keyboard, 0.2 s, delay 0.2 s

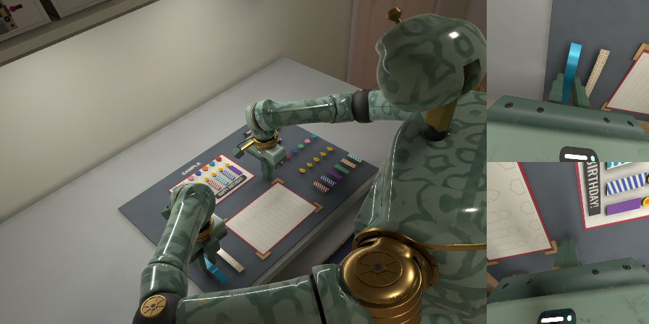R -5 875 895, 0 100 0, -69 0 72, 0. L -156 858 599, 1 100 -1, 72 0 69, 18. Base. Camera 893, -6 67 74, 100 8 0

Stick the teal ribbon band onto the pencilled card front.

L> d18 r11 w17 x18
